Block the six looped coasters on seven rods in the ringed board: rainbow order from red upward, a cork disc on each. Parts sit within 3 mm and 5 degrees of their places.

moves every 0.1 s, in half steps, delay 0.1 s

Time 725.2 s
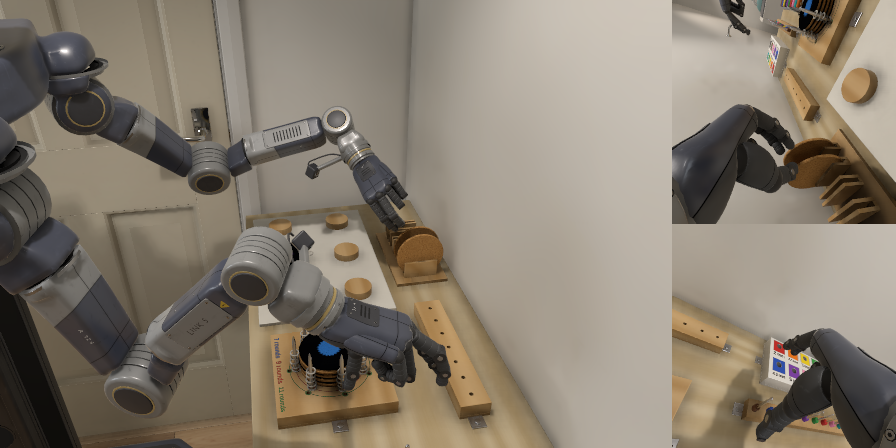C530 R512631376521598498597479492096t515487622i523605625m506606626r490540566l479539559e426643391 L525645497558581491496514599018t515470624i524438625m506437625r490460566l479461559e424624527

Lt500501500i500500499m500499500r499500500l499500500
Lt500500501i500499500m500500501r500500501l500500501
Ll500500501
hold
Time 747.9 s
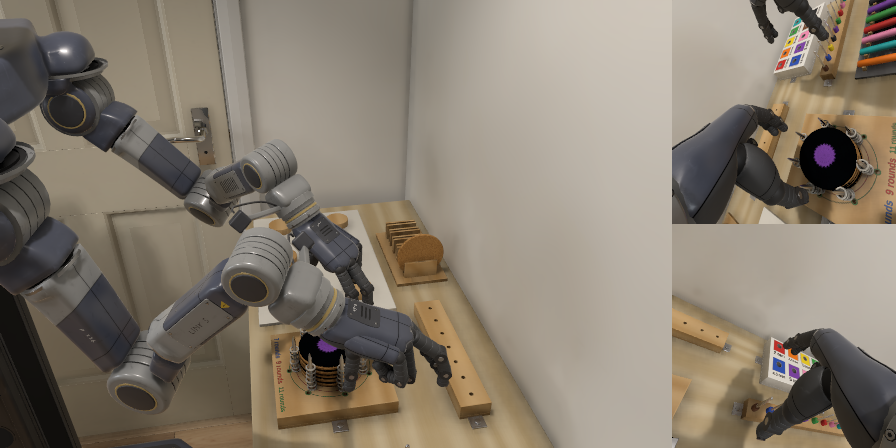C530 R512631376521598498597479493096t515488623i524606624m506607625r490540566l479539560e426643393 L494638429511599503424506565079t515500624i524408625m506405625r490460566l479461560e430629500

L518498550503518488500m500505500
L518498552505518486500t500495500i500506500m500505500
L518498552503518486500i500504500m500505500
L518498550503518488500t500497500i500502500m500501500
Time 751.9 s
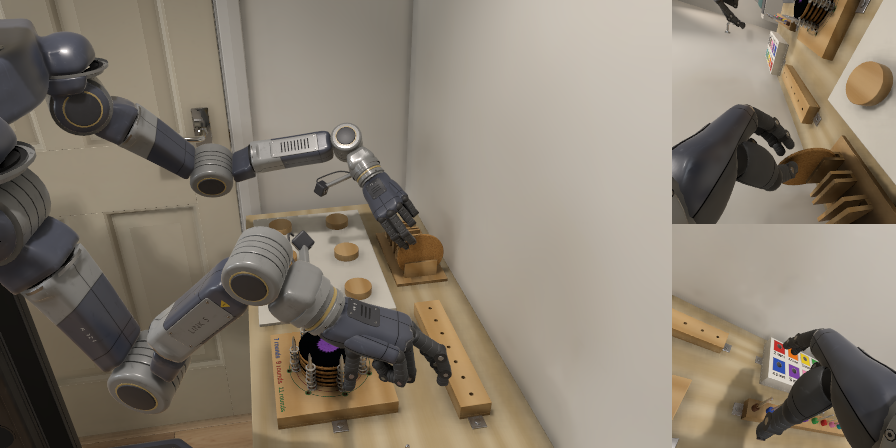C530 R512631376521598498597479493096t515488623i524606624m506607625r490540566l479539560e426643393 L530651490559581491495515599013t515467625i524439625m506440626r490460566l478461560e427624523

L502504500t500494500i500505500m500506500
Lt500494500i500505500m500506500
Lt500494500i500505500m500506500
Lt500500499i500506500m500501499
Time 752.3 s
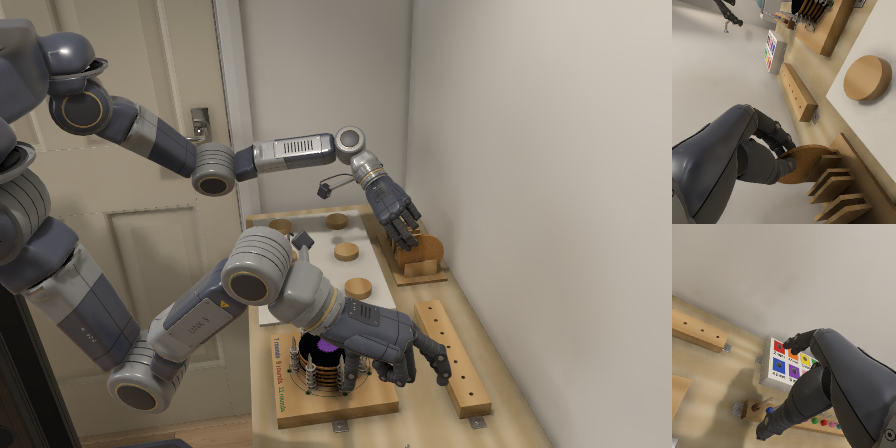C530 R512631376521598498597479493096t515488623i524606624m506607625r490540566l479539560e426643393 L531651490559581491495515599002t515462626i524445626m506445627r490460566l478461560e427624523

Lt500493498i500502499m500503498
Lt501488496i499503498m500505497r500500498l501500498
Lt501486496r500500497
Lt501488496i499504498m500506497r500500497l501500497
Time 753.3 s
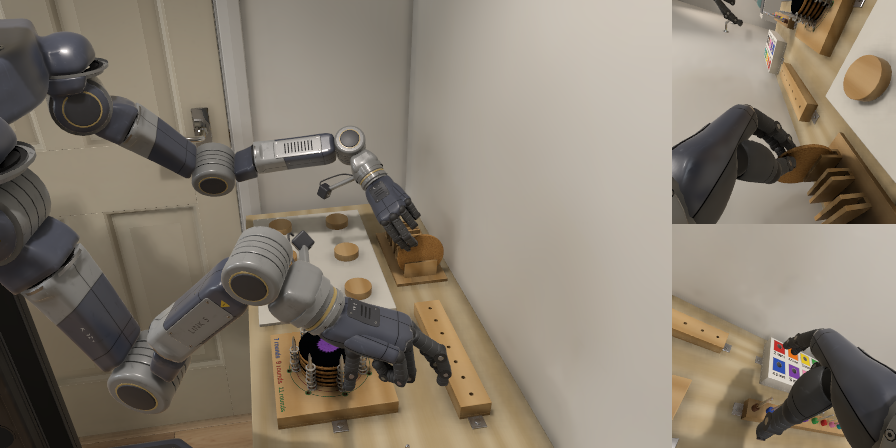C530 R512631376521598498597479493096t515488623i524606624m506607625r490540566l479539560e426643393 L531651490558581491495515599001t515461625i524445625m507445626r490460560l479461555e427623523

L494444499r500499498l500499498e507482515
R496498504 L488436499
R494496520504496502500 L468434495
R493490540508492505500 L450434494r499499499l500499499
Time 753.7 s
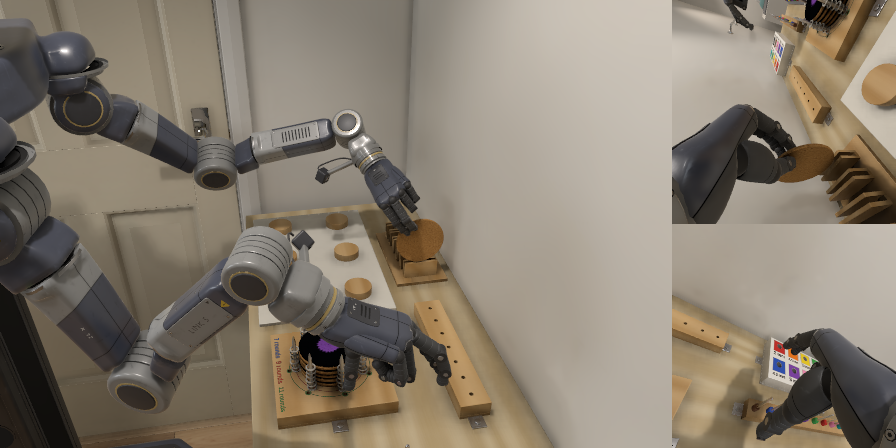C530 R512631377521598499598479493096t515488623i524606624m506607625r490540566l479539560e426642393 L529639490559581491495514599001t515461625i524445625m507445626r491459558l479460552e427621527

R490484565514490505500 L439442491498500500500
R489480585517486508500 L437454491492500501500
R486480595519482510500 L450474496480500502500r500499499l500499499
R486480597521482510500 L466488499470502501500
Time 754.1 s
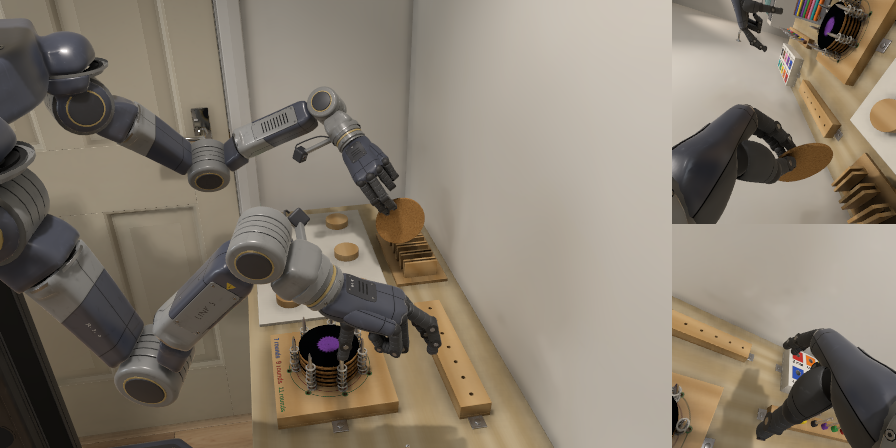C530 R509627393515598511599484500096t515488623i524606624m506607625r490540566l479539560e430641397 L516627488559580488495519598001t515461625i524445625m507445626r490458557l478459552e420626529

R487480599521484510500 L470496499466502501500
R487478599521484510500 L470498499466500503500
R487478599521482510500 L466498499466500503500
R485478599521482508500 L464498497466502501500
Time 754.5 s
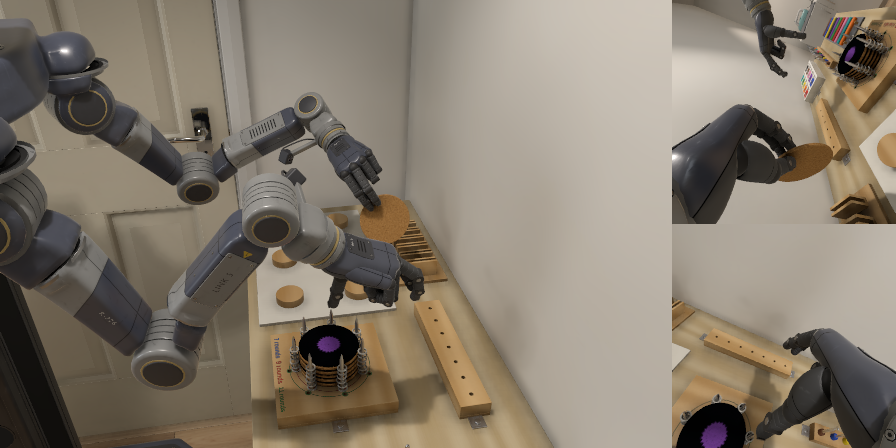C530 R507623416505596528599491511096t515488623i524606624m506607625r490540566l479539560e433638402 L509626487557575467495543590001t515461625i524445625m507445626r490458556l478458551e413633526

R486480597521482508500 L464500497466502501500e465526485
R488480597521482510500 L466500497466500503500e465526485
R487480599521482510500 L466500497466500503500
R488482597521484508500 L466502497466502501500
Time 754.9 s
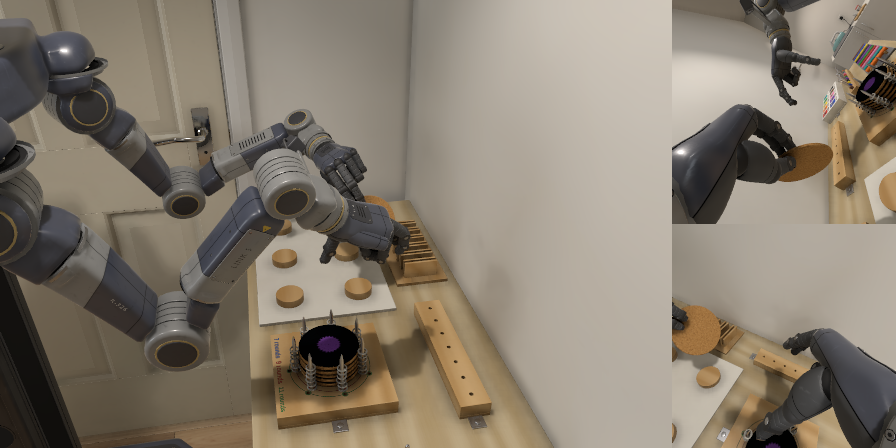C530 R503618439494590543597496524096t515488623i524606624m506607625r490540566l479539560e435635409 L502626486556565448494565575001t515461625i524445625m507445626r490458556l478458551e405640521

R489488583519486508500 L466502497466502501500
R490496569515488507500 L464502497468500501500
R489504563 L466500495470500501500
R487512563 L470500495472502502500t502489496r500499500
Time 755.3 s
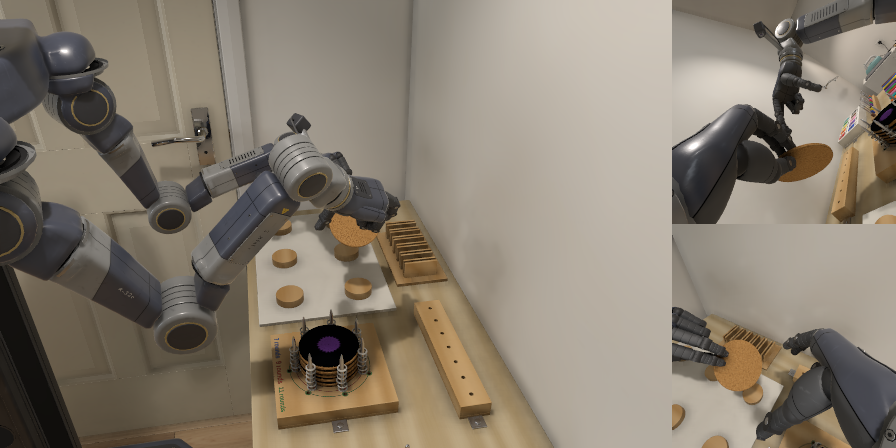C530 R501616457484584552594498533096t515488623i524606624m506607625r490540566l479539560e435633414 L494626485555550433494582556001t515461625i524445625m507445626r490458556l478458551e397645514

R485522563 L476500496478502502500
R487526559 L484500497484500501500
R490522549 L492500497
R491518535
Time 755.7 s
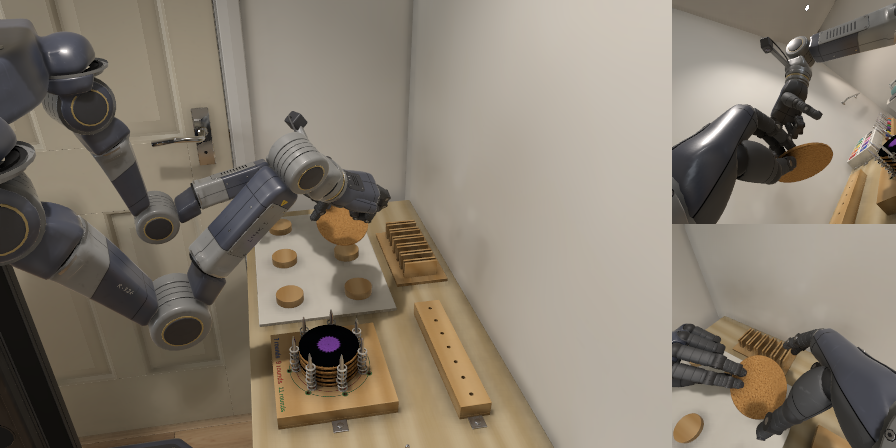C530 R498621471484584552594498533096t515488623i524606624m506607625r490540566l479539560e430635417 L490626484555539426493590543001t516461625i524445625m507446626r490457556l478458551e394646511

R492510517
hold
hold
hold
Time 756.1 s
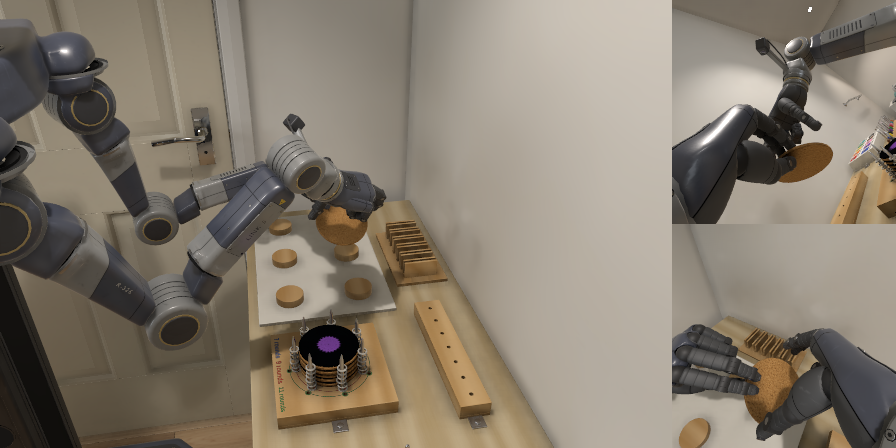C530 R497623475484584553594498533096t515488623i524606624m506607625r490540566l479539560e429635417 L490626484555539426494590543001t516461625i524445625m507446626r490457556l478458551e394646511

hold
hold
R500498496
R501498494
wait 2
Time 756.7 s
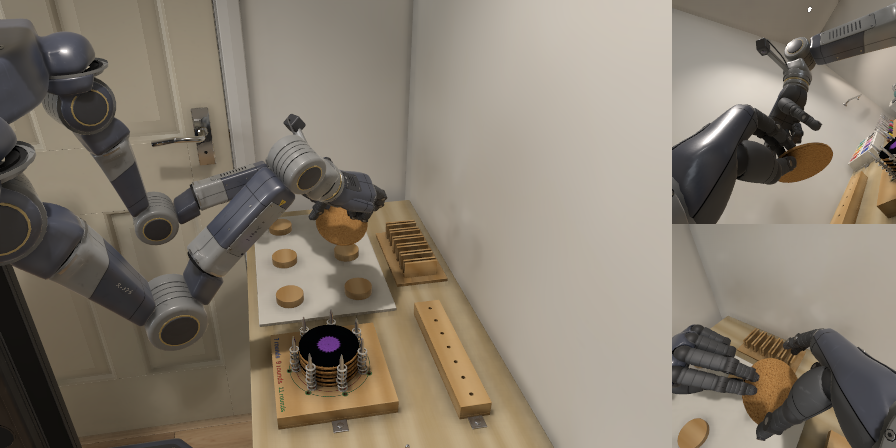C530 R498623474484584553594498533096t515488623i524606624m506607625r490540566l479539560e430635417 L490626484555539426494590543001t516461625i524445625m507446626r490457556l478458551e394646511

hold
R495506506500498500500
R493516511498496502500
R491518513
R493516511498498500500
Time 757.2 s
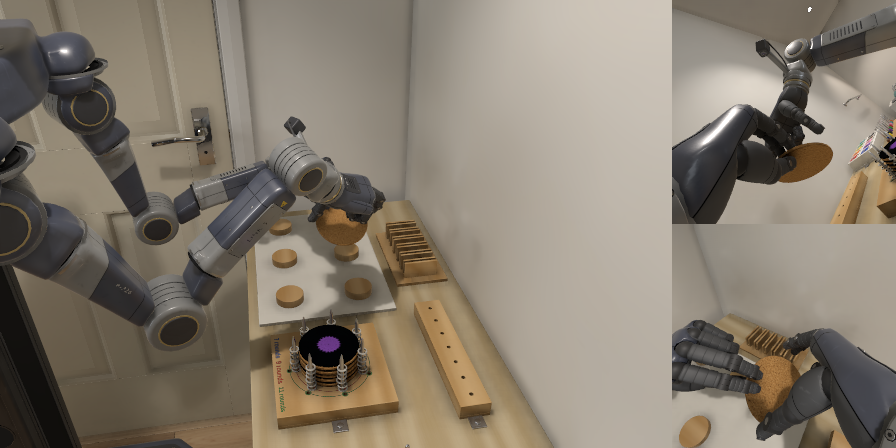C530 R497626476482584551594499535096t515488623i524606624m506607625r490540566l479539560e429636417 L490626484555539426494590543001t516461625i524445625m507446626r490457556l478458551e394646511

R495516510
R495514506
R496508504
hold
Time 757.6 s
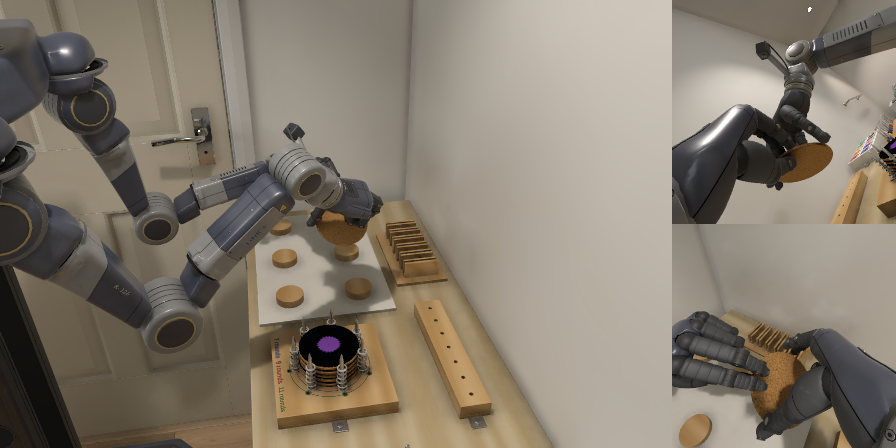C530 R496629478482584551594499535096t515488623i524606624m506607625r490540566l479539560e427637417 L490626484555539426494590543001t516461625i524445625m507446626r490457556l478458551e394646511

hold
Rt500504501i500492501m500496500
Rt500505501i500491501m500495500
Ri500493501m500495500
Ri500499500m500495500
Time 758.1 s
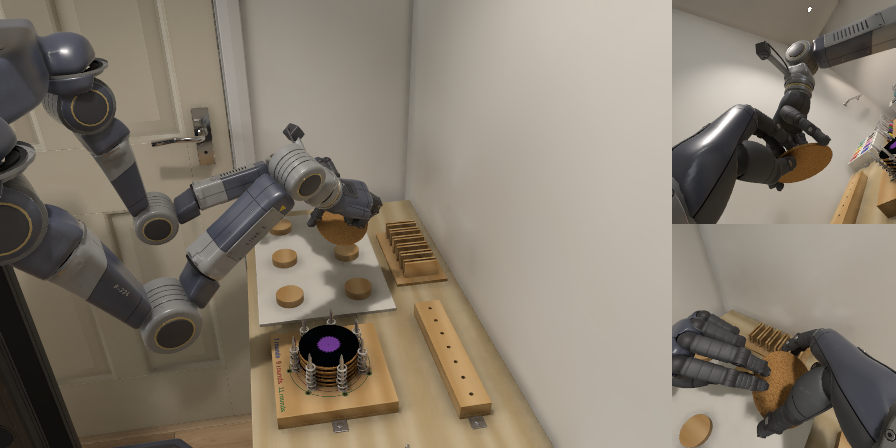C530 R496629478482584551594499535094t515491624i524599625m506603625r490540566l479539560e427637417 L490626484555539426494590543001t516461625i524445625m507446626r490457556l478458551e394646511

Rt500505501i500498500m500499500
Rt500510503i500495501m500498501r500500498l500500498
Rr500500497
Rt500509502m500496501l500500497
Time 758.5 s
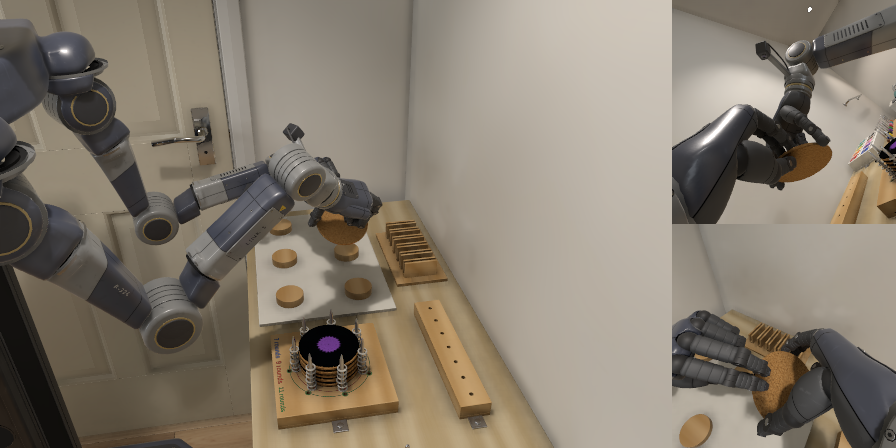C530 R496629478482584551594499535093t515492624i524598625m506602625r490540565l479539559e427637417 L490626484555539426494590543001t516461625i524445625m507446626r490457556l478458551e394646511

Rm500496500r500500497
Rr500500497l500500498
Rl500500498
Rr499501498l500501498 Lt500492498i499504499m499504499
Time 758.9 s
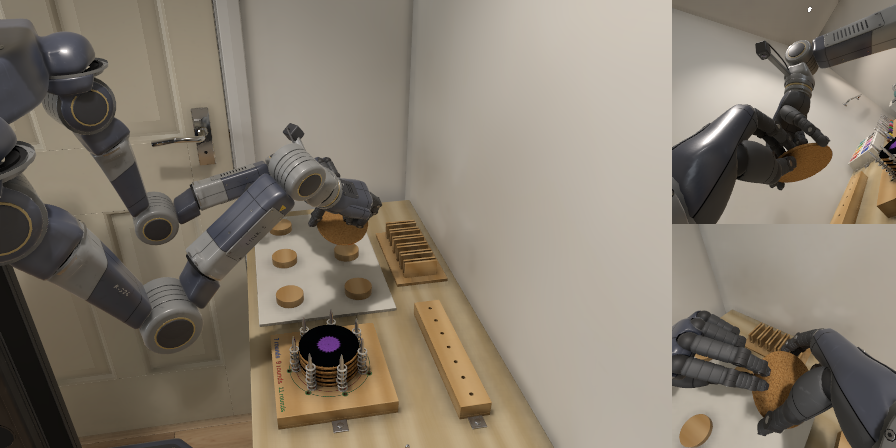C530 R496629478482584551594499535092t515492624i524598625m506602625r491540561l479539556e427637417 L490626484555539426494590543001t516461625i524445625m507446626r490457556l478458551e394646511

L496498500t500497499i500501499m500501499
Lt500501500i500499500m500499500
Rr500501499l500500499 Lt500502500i500498500m500498500
Lt500503500i500497500m500497500
Lt500504500i500496500m500496500
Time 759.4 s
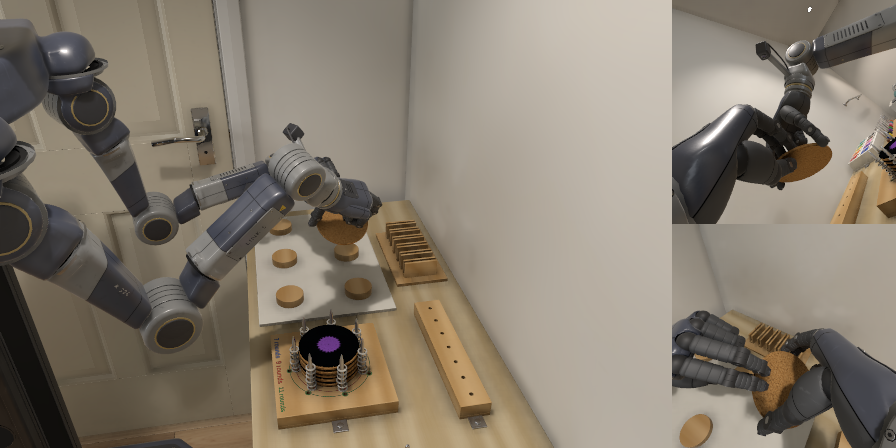C530 R496629478482584551594499535092t515492624i524598625m506602625r490541559l478540554e427637417 L490626485555539426494590543005t515463625i524443625m507444626r490457556l478458551e394646511

L496496500t500503500r500502503l501502502
L489490507t500506499i500494500m500493499r500503504l500501503
R496498496 L483484517t500502499i499498500m500497499r500502506l500501504
R495500484494504499500 L480484526t500506500i499494500m500493500l500501503
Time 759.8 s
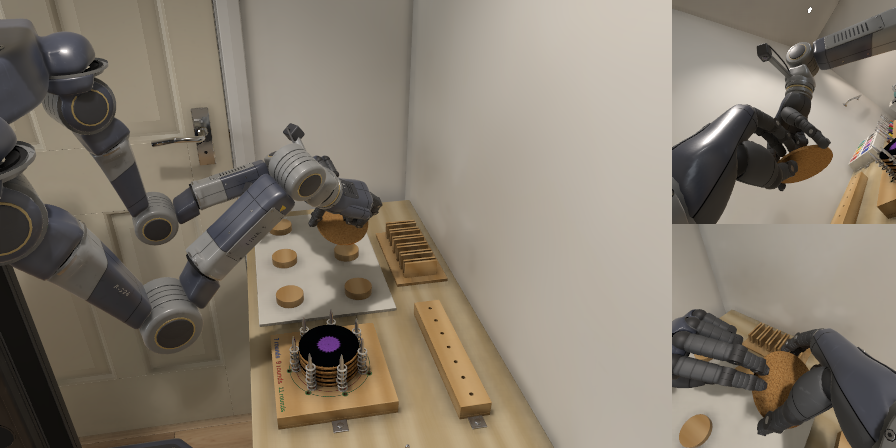C530 R496629478482584551594499535092t515492624i524598625m506602625r490542559l478540554e427637416 L489625486555539426493590543016t515468624i524438625m507438625r490460559l478459553e393647511

R495504467488510499500 L481486531500500502500t500504500i500497500m500497500l501502504
R492508451482514496500 L488490521505496508500t500505500i500495500m500496500r500500502
R490510435476516496500 L495496512511492515500m500497500r500500502l501501503
R488510425474520498500 L497502510514488521500t500503500i500497500r500500502
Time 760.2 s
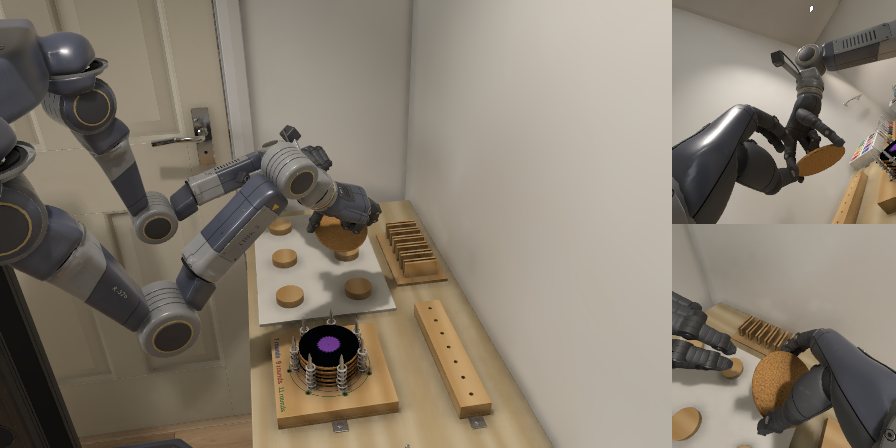C530 R495631470487590543596501527092t515492624i524598625m506602625r490542559l478540554e426639414 L486622492554544428489588545026t515473624i524433625m507433625r490460564l479461558e392646512

R487512423472520498500e487508491 L501504516516486523500t500503500i500497500m500497500r500500502
R486514425472520496500 L502506518518484526500i500498500
R488514427472520496500 L504508520518484526500t500503500i500498500m500497500
R490514425470520497500 L504508520518484526500
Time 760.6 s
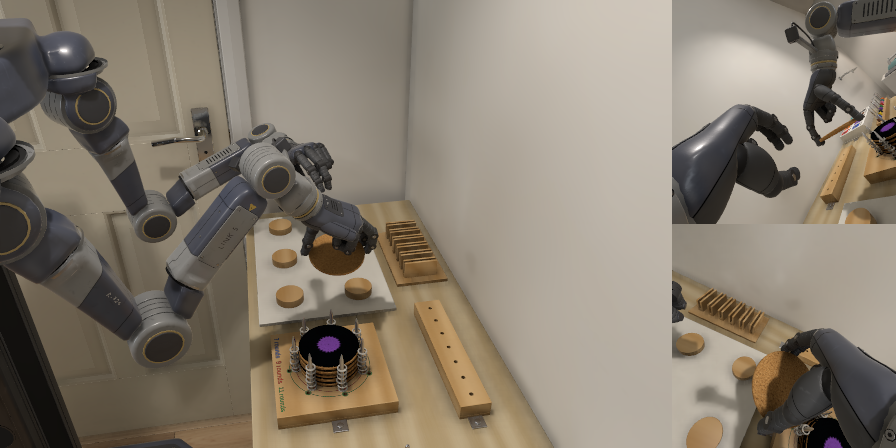C530 R493634453495597525599502512092t515492624i524598625m506602625r490542559l478540554e422641411 L486625496552562441467578553032t515476624i524430625m507430625r490460566l479461559e392646514

R490512427470520497500 L504508518518484526500t500503500i500498500m499498500
R491512441474520498500 L504508518518484524500t500502500
R492512453478516498500 L504508518518486524500t500502500i500498500m500498500
R494514457486510499500 L504510520518486526500i500498500e513486531
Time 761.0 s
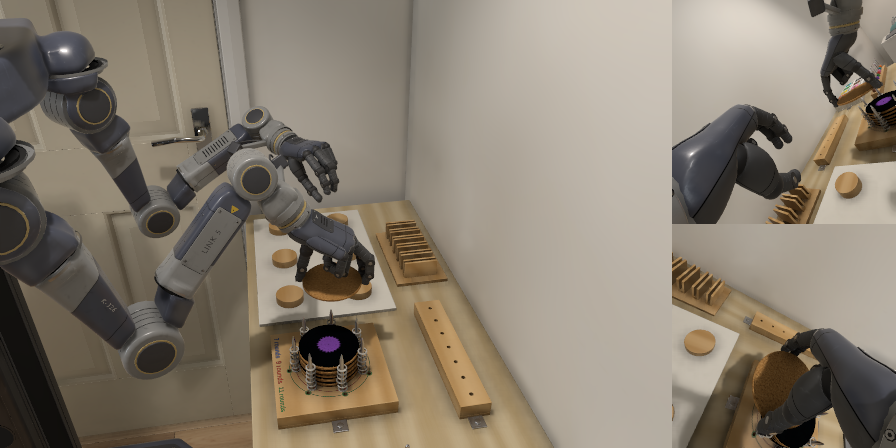C530 R492637438499600505600501496092t515492624i524598625m506602625r490542559l478540554e420643408 L488627501544578456447562557037t515479624i524427625m506427625r490460566l479461559e394644518

R494518457 L506510521520484526500t500502500i500497500m500497500
R494522455498500500500 L506508519520484526500t500502500i500498500m500498500
R494526455 L505508516518484526500t500503500i500498500m500498500
R495524461 L504510518518484526500
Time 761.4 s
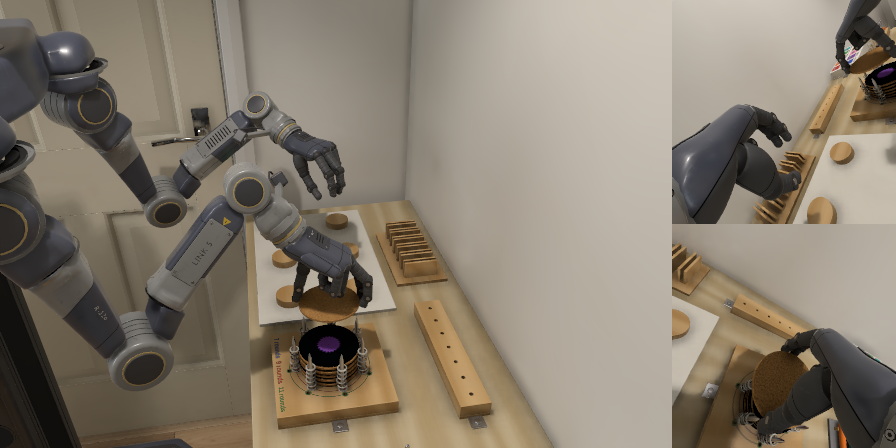C530 R491641428500600500600500493092t515492624i524598625m506602625r490542559l478540554e415646403 L489630507531591473430542558042t515481624i524425625m506424625r490460566l479461559e398641524

R497520470 L506510521518484524500t500503500i500498500m500498500
R497510484 L506510521518486524500
L506510519518486526500t500502500i500498500m500498500
L506510519516484523500
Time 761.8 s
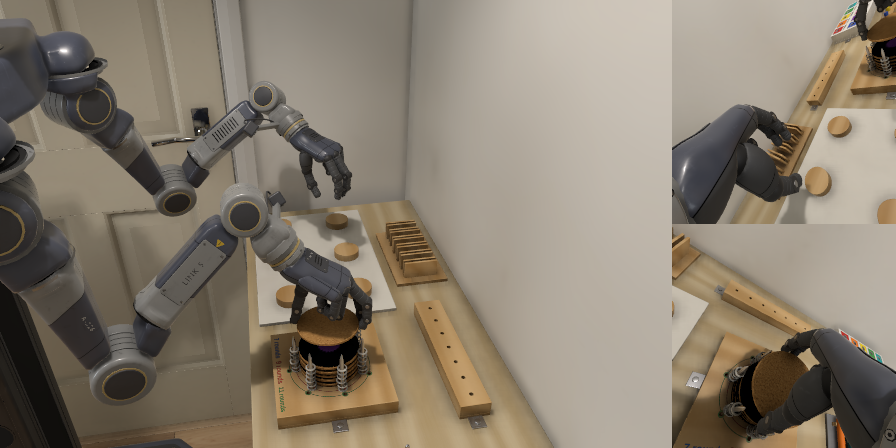C530 R490645423500600500600500493092t515492624i524598625m506602625r490542559l478540554e412647401 L490633512515598488417519553047t515484624i524423625m506422625r490460566l479461559e404636530

L507510517514486521500t500501500i500498500m500498500
L503506512513490517500i500499500m500499500
L501502508509494511500
L500500502
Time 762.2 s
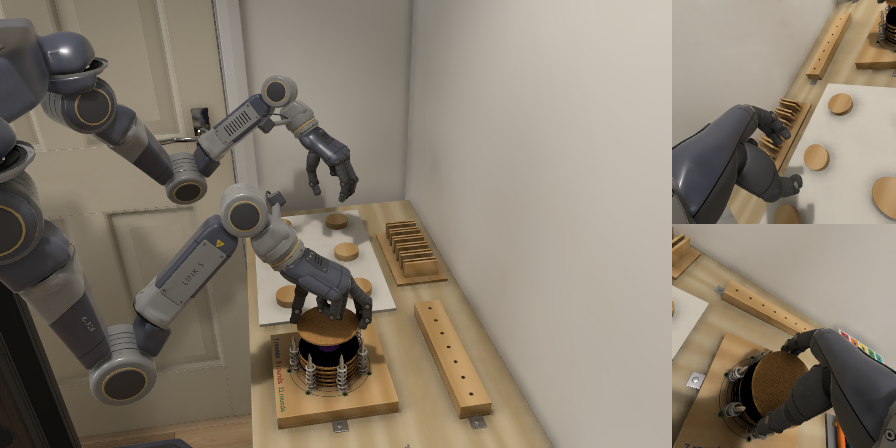C530 R490645423500600500600500493092t515492624i524598625m506602625r490542559l478540554e412647401 L491635516501600499411501545049t514485624i524421625m506421625r490460566l479461559e408632532

hold
L498500498500500500500
R498500498
R498502498 L498498498
R498508498
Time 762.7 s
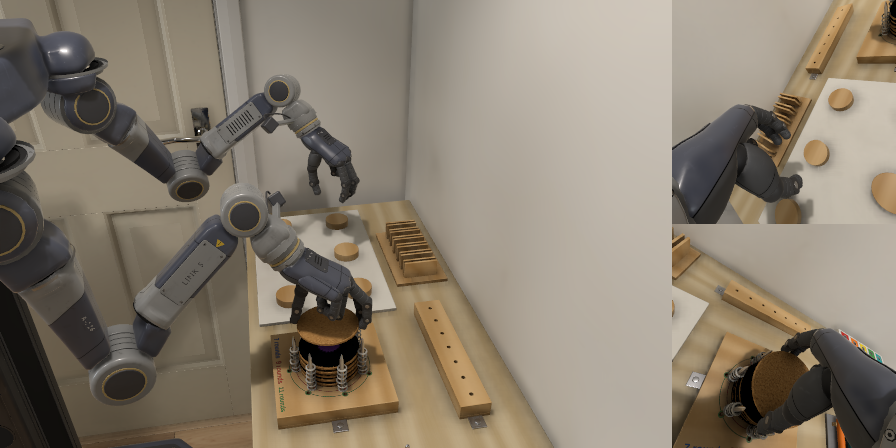C530 R490645423500600500600500493092t515492624i524598625m506602625r490542559l478540554e412647401 L491636516500600500411500545049t514485624i524421625m506421625r490460566l479461559e409631532

R498516500
R498524500t501508501i498495500m501496500
R498528500
R498526498
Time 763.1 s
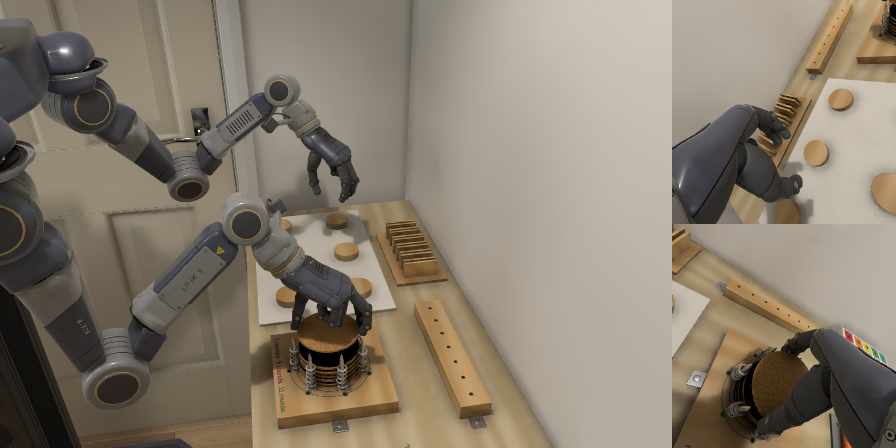C530 R490650423500600500600500493092t515492624i523597625m507601625r490542559l478540554e409648399 L491636516500600500411500545049t514485624i524421625m506421625r490460566l479461559e409631532

R498522498t500506502i500497501m500498501
R498514498t500502500i500499500m500499500
Rt500499500i500501500m500501500
Rt500498500i500502500m500502500
